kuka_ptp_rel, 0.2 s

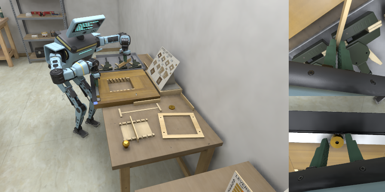R joints 111 44 -81 122 85 -96 -162, 425 -167 871, 0 1 -100, -87 50 0, 34. L joints 124 67 -83 123 97 -97 -32, 421 306 936, 0 0 -100, -100 -1 0, 6. Torso joints 358. Base. Camera 1496 -1259 1712, -39 74 -54, 87 49 4

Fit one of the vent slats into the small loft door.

R: PTP_REL {A1 -0.02, A2 -0.08, A3 0.00, A4 -0.14, A5 0.06, A6 -0.09, A7 -1.48}
R: GRIP(0.0)
L: PTP_REL {A1 -0.01, A2 -0.05, A3 -0.01, A4 -0.05, A5 -0.01, A6 -0.01, A7 0.00}
L: GRIP(0.4)
